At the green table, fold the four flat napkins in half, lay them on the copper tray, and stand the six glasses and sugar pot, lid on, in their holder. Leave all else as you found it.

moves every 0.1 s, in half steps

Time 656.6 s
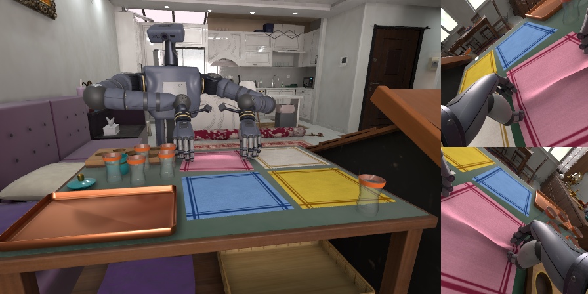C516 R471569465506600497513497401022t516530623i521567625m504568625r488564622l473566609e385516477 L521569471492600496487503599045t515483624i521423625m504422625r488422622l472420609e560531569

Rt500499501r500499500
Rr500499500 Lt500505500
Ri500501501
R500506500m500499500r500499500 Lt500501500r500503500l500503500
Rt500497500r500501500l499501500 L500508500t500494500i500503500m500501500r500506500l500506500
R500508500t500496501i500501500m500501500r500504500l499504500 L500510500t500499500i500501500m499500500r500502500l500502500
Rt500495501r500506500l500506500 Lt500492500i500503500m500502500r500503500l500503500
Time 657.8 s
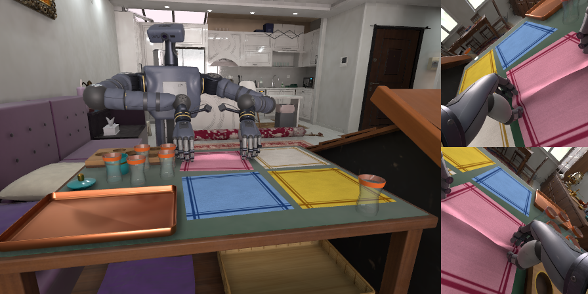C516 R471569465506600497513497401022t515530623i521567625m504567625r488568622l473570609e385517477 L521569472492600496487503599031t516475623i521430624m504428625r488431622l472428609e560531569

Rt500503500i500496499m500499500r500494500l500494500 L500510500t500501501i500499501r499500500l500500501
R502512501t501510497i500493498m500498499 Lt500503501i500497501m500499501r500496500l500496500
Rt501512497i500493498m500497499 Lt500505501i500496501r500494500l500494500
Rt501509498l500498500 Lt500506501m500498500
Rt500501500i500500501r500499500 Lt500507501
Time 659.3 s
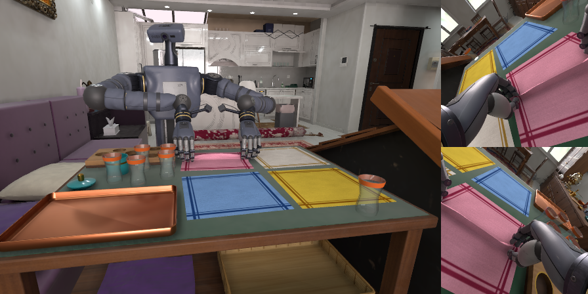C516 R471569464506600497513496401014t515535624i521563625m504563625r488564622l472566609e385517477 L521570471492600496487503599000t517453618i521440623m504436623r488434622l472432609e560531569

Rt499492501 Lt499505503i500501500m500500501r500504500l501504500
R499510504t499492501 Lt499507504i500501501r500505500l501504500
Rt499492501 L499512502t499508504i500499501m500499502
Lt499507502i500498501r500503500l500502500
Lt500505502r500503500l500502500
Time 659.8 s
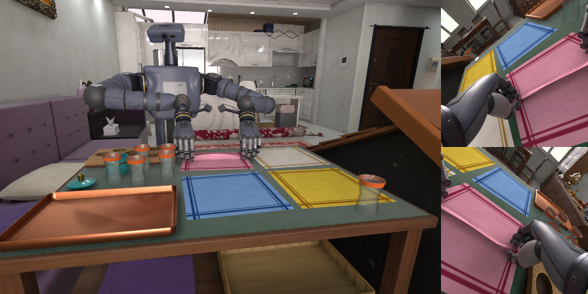C516 R471569465506600497513496401018t515530624i521563625m504563626r488564622l472566609e385517477 L521570471493600495487504599006t516460622i521440624m504437623r488439622l473438609e560531569

Rm499498500
Rt500497501r500497500l500497500 Lt500504502i500499501
Rt501511497i500494498m500496498r500494500l500494500 Lt499506502i500498501r500498500l500498500
R499510502t503524492i499487496m501493497 Lt499509502i500497501m500498502r500495500l500495500
Rt504530487i499484494m501492496 Lt499511501i500496500m500497501r500493500l500493500
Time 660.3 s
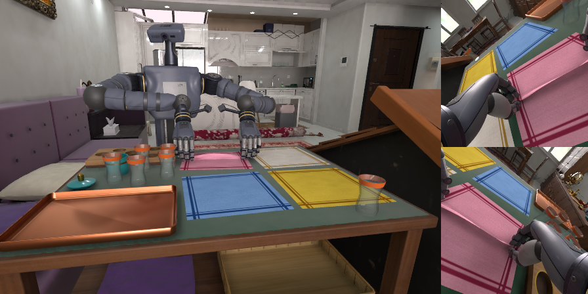C516 R471570465506600497513497401000t516543621i520556623m504558623r488558622l472560609e385517477 L521569471492600495487504599009t515462623i521438625m504437624r488438622l473436609e560531569

Rt502520491i500490496m500494498r500498500l500498500 Lt499512502
Rt502513495i500492498m500497500r500498500l500498500 L500512503t499512502i500496500m500496501
R501506498t501508497i500494499m500499501r500498500l500498500 Lt500512502m500496502
Rt500504499i500495499m500500501r500497500l500497500 Lt500513502i500500501m500496502
R501508498t500501500i500496499r500497500l500497500 Lt500512502i500501500
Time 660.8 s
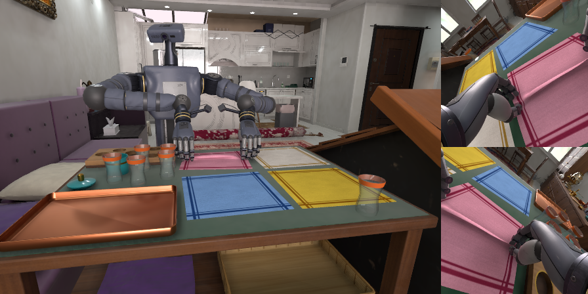C516 R471570465506600497513497401000t516544621i521556624m504555623r488555622l473557609e385517477 L521569471492600495487503599020t515470623i521434626m504436625r488434622l473432609e560531569

Rt500499501i500498500m500501501 Lt500511502
Rt500498501i500499500 Lt500503502i500503500m500501501r500503500l500503500
Rt500497501i500500501m500502501r500501500l500501500 Lt501489497i500508498m500503499r500506500l500506500
Rt499494502i500502501m500504502r500505500l500504500 Lt503473490i499516495m500507497r500506500l500506500
R503510500t499492502i500504501m500505502r500506500l500506500 Lt504464483i499519492m500510496r500505500l500505500
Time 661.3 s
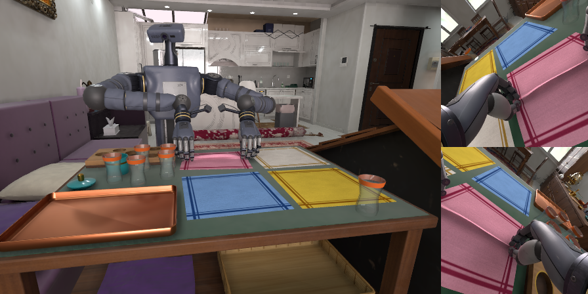C516 R471570465506600497513496401000t516541622i521555624m504555624r488555622l473557609e385517477 L521570472492600496487503599004t516460621i521443623m504438624r488439622l473437609e560531569

Rt500496502i500502501m500503502r499500500l499500500 Lt503475488
R500510500t500494502i500502501r500501500l500501500 Lt503482491i499514495m500506499r500503500l500503500
Rt500496502r500497500l500497500 L502512501t503486493i499515494m500504499r500504500l500503500
R500508500t500502500i500498500m500500501r500496500l500496500 Lt503488494i499515494m500504499r500505500l500503500
Rt501506498i500496499m500499500 L502514501t502493497i500513496m500503500r500505500l500504500
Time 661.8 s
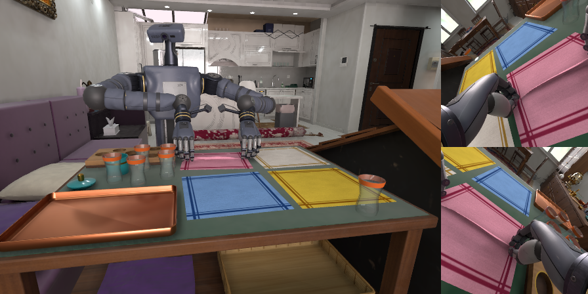C516 R471569465506600497513497401000t515541623i521556625m504555624r487554622l472556609e385517477 L521570471493600495487504599000t515449617i520444624m504446622r488444622l472443609e560531569

Rt500503499i500497499r500496500l500497500 Lt502499501i500509498m500501501
Rt500504499i500497499l500498500 Lt502497499i500510497m500501500r500503500
Rt501506498i500496498m500499500 L499514502t502495499i499510497m500502500r500502500l500502500
R502510501t501512495i499493497m500497499 L499514502t502490496i499512495m500503499r500502500
Rt503524488i499486494m500494497 L499512502t504480489i499519492m501506498
Rt504531482i499481491m500491496 Lt505477487i499520491m501507497l500501500
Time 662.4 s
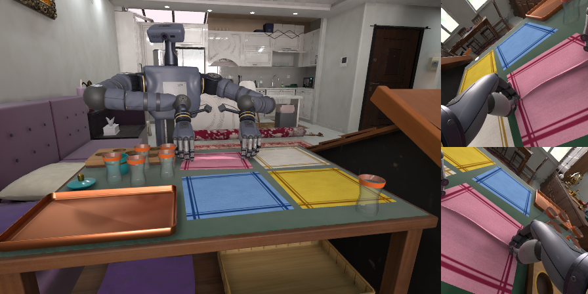C516 R471570465506600497513496401000t515544622i521556625m504553623r487552622l472554609e385517477 L521570471492600495487504599000t515449619i520445625m504447623r488448622l472446609e560532569

R500508500t505531482 Lt505478487i499521491r500501500l500501500
R501504498500500500500i500480491 L501504498500500500500t500510505i500503500m500500502r500504500l500505500
Rl500499500 Lt500509505i499504500m500501502r500504500
Rt506531482i502479491r500499500 Lt500507505i499505500m500502502
Lt500502503i499507499m500503501
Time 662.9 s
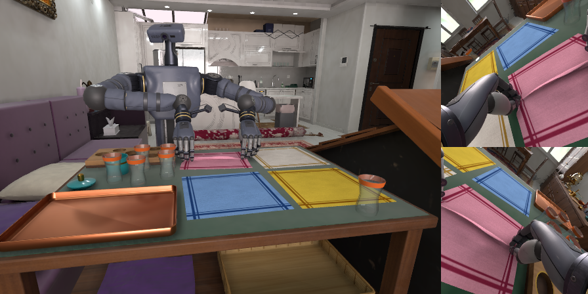C516 R471570465507600497513496401000t515544622i519556625m503553623r487551622l472553609e385517477 L522569471492600495486504599000t515455623i522446626m504449625r488452622l472451610e560531569

Rm501492497 Lt500499501i499508498m500504500r500501500
Rt505531482r500499500l500499500 Lt500497500
Ri499478490 Lt501485494i498512496m500504498
Lt504471485i497520491m501508495
Rm501492496 Lt506462476i497526487m501511493
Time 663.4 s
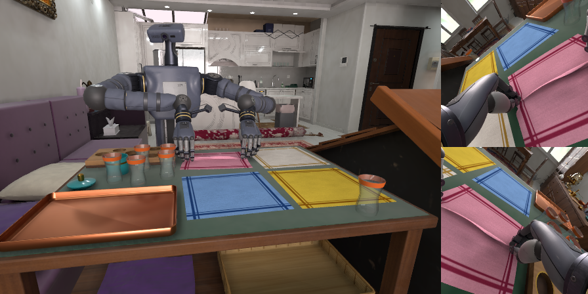C516 R471569465507600497513496401000t515545622i520556625m503552624r487550622l472552609e385517477 L521569471492600495487504599000t514453624i521448626m504451625r487453622l472451609e560531569

R498504499 L499508502t506464478
Rt506531481
Lt506467479
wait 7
L499506502
R500502500 L499504502
R500498500 L499500502
R500494500 L500496500
R500490500 L500490500
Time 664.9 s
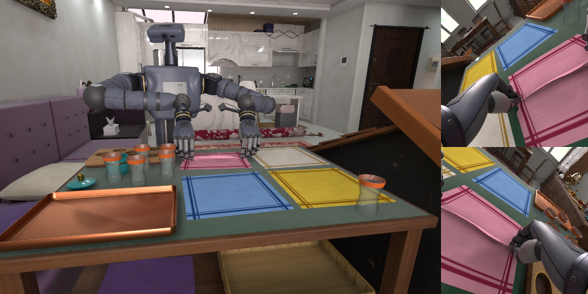C516 R471568465506600497513496401000t515545622i519556625m503552624r487550622l472552609e385516477 L521568471492600495487504599000t514451623i522448626m505451625r488453622l472451609e560531569

R500486500 L500486500
R500484500 L500486500
R500486500 L500486500
R500486500 L500484500t502496498i499506497m500501499r500496500l500497500
R500486500 L500484500l500496500
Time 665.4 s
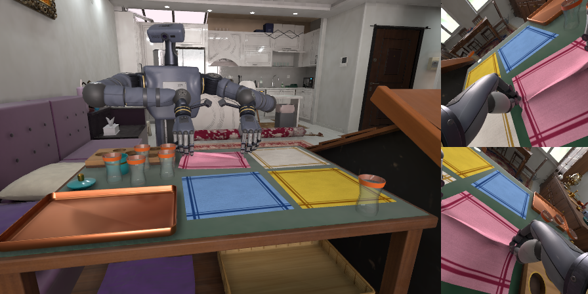C516 R471564465506600497513496401000t515545622i519556625m503552624r487550622l472552609e385514477 L521564471492600495487504599000t515452623i522447626m505451625r488451622l472450609e560529568

R500488500 L500488500t502492497i498509497m500502499
R500494500 Lt503480490i498516494m500505497
L500500500t501487493i499512495m499503498
Lt500498498i499506498m499500500
Lt500503500i498502499m499499501
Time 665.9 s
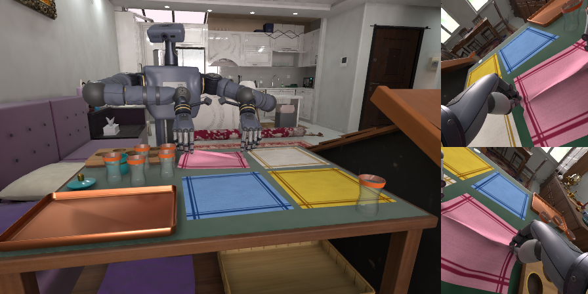C516 R471562465506600497513496401000t515545622i519556625m503552624r487550622l472552609e385514477 L521562471492600495487504599000t514452622i523448626m503450625r487449622l472448609e561529568

hold
Lt500502500i500502500m500499501r500499500l500499500
L498502499t500512502i501492502m499490502r499490501l498491501
R500502500500500497500 Lt499527502i502479502m498476502r499476501l499477501
R500502500501500496500 L496504499501500498500t500533501i501473500m500474500r500473500l500473500
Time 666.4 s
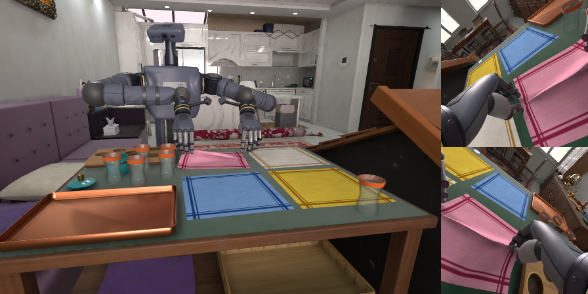C516 R471562465508600497513496401000t515545622i519556625m503552624r487550622l472552609e384514477 L521562471492600495487504599023t514472625i524434628m502434627r486433623l470432611e560529568

R498502499502500494500 L494504501i499483499m501482499r501482499l501481499
R498502499502500494500 L494504501501500498500t501512499i497488497m502488498r501489499l501489498
R497502500502500494500 L493504499i498494499l501495499
R499500502501500493500 L494504498501500498500i499496499
R500500500501500493500 L494504498
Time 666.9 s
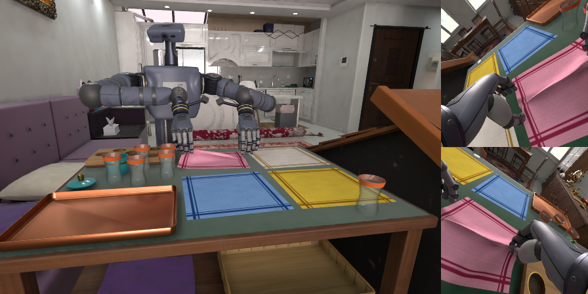C516 R471562465514599499513497401000t515545622i519556625m503552624r487550622l472552609e381515477 L520563471494600497487503599057t514489624i522418626m504418625r488418622l472416609e560529566

R498502499501500493500 L494504501500500497500t501499501i499501499m501500500
R498502499502500494500 L494504501501502496500
R499502502502500494500 L496504499
R499502502501500493500 L496506499501500498500
L494508501
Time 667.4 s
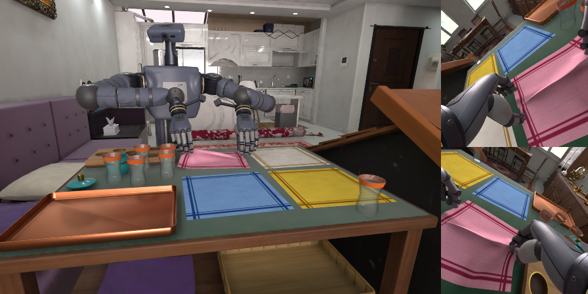C516 R471562465519598500513497401000t514545622i519556625m503552624r487550622l472552609e378516477 L519563471496600497487502599055t515488625i521419625m504418625r488417622l472416609e559529565

L493508499501500498500
L493510499
L494510498
L496510499
L496510499498500499500
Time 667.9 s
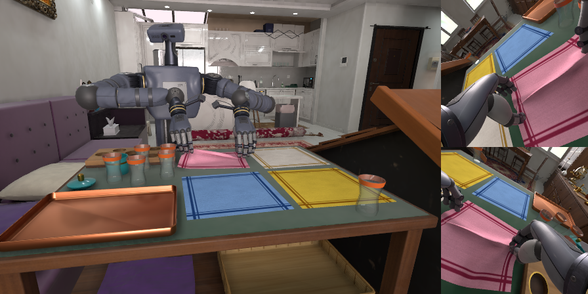C516 R471562465520598500512497401000t514545622i519556625m503552624r487550622l472552609e378516477 L517566470497600498487502599055t515488625i521419625m504418625r488417622l472416609e558530564

L494512501500500497500
L494510501
L497510500
L497510500
L497508500
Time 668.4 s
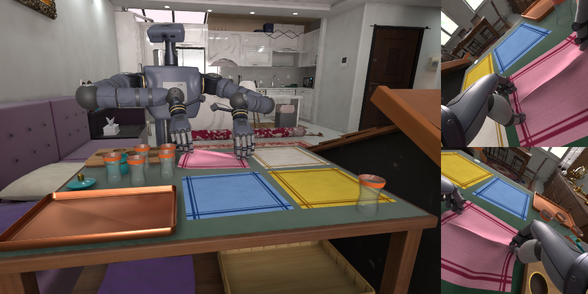C516 R471562465520598500512497401000t514545622i519556625m503552624r487550622l472552609e378516477 L516568470498600498487502599055t515488625i521419625m504418625r488417622l472416609e557531564

hold
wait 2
L500504500
L500508500
L500510500
L500510500
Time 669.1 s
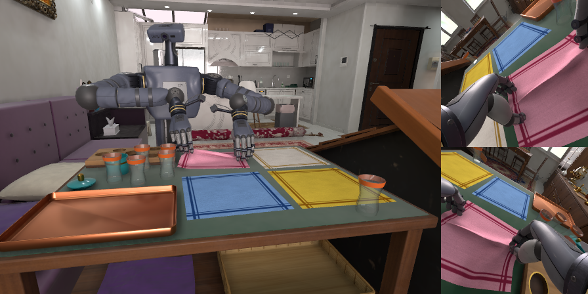C516 R471562465520598500512497401000t514545622i519556625m503552624r487550622l472552609e378516477 L516569470498600498487502599055t515488625i521419625m504418625r488417622l472416609e557532564

L500510500
L500512500
hold
Lt500499500
L500510500
hold
R501502498
Lt500498500i500502500m500502500r500502500l500502500
Lt501491499i500504500r500506500l500506500
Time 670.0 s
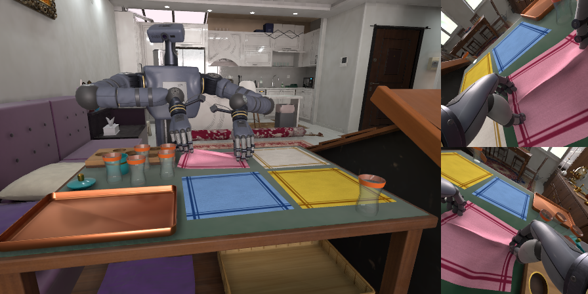C516 R471562465520598500512497401000t514545622i519556625m503552624r487550622l472552609e378516477 L515569470498600498487502599055t515489624i521419625m504418625r488418622l472416609e557532563

Lt501479497i500510499m500505499
Lt502469494i500515498m500508498r500505500l500504500
Lt502476496m500508499r500505500l500504500
Lt501490498m500507499r500507500l500507500
L500508503t499521504i500489502m499498502r500497500l500497500
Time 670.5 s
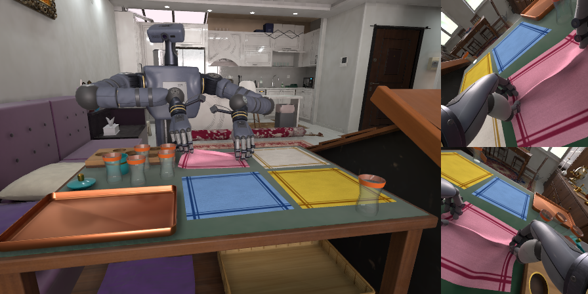C516 R471562465520598500512497401000t514545622i519556625m503552624r487550622l472552609e378516477 L516570470498600498487502599016t517461620i521434623m504425624r488426622l472424609e557532563

Lm499496502
L500502500i500489502m499494502
Lt499514502i500494501
Lt499511501i500499500m500496501
Lt499510501
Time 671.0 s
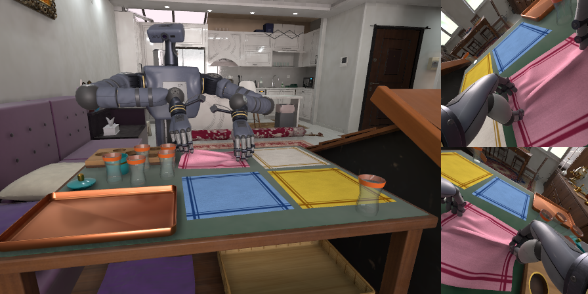C516 R471562465520598500512497401000t514545622i519556625m503552624r487550622l472552609e378516477 L515569470498600497487502599045t515481624i521421626m503421626r488422622l472420609e557532563

Lt499509501m501500500
hold
Lm500501500
Lm500502500
hold
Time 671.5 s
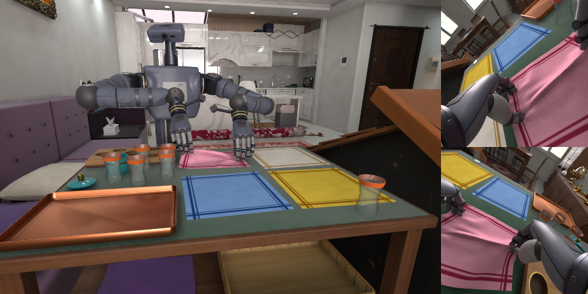C516 R471562465520598500512497401000t514545622i519556625m503552624r487550622l472552609e378516477 L515569470498600498487502599049t515486625i521422625m504422626r488422622l472420609e557532563

Lt500504500
hold
Lt500503500
hold
L500506503t500502500
L499504504t500503500i500499500m500499500r500499500l500499500
L501502506
L499500507t499504500i500499500m500498500r500498500l500499500
L501496508r500499500
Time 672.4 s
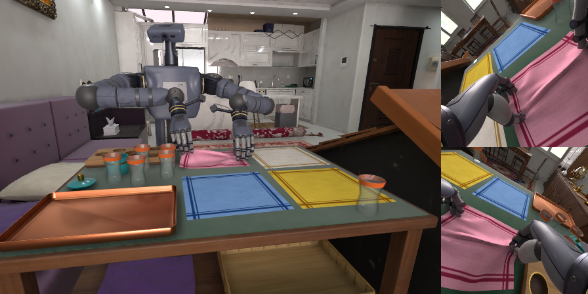C516 R471562465520598500512497401000t514545622i519556625m503552624r487550622l472552609e378516477 L515569471498600498487502599052t515489625i521421625m504421626r488420622l472419609e557532564

L500496510t500499500
L498498512t500497500
L498500512
L498502512
L498506509
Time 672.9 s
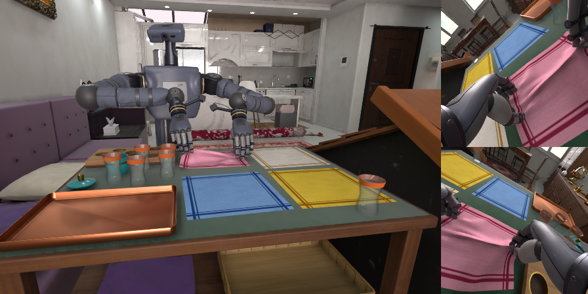C516 R471562465520598500512497401000t514545622i519556625m503552624r487550622l472552609e378516477 L515568474498600498487502599051t515486625i521421625m504421626r488420622l472419609e559532566

L499508504
L500506503
L500504503
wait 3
L500504500
hold
L500508500t501499500
L500510500
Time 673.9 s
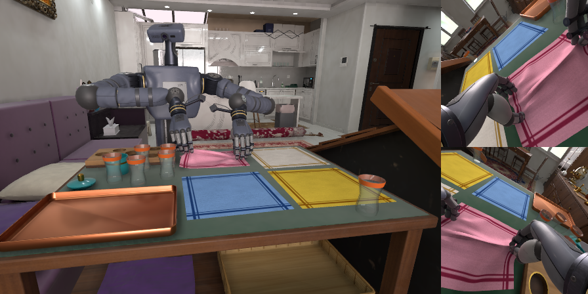C516 R471562465520598500512497401000t514545622i519556625m503552624r487550622l472552609e378516477 L515569475498600498487502599050t515486625i521421625m504421626r488420622l472419609e559532567

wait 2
L500510500
hold
Lt501498500i500502500m500502500r500502500l500502500
Lt501495500i500505500m500506500r500505500l500505500
Lr500505500
Li500505500m500506500r500505500l500505500
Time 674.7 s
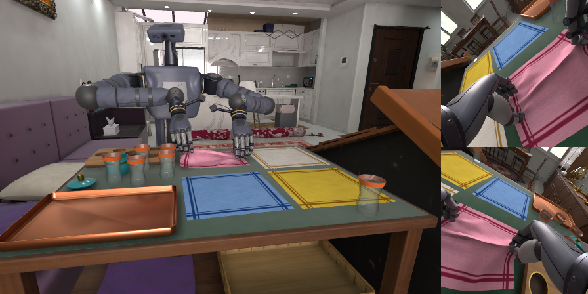C516 R471562465520598500512497401000t514545622i519556625m503552624r487550622l472552609e378516477 L515569475498600498487502599045t514485625i521426625m504426626r488425622l472423609e559532567

L500508500i500505500m500506500r500505500l500505500
Lt501495500i500505500m500506500r500505500l501505500
Lt501494500i500505500m500506500r500506500l501505500
Li500505500m500506500r500506500l500505500
L501510498t501493500i500505500m500506500r500506500l500505500
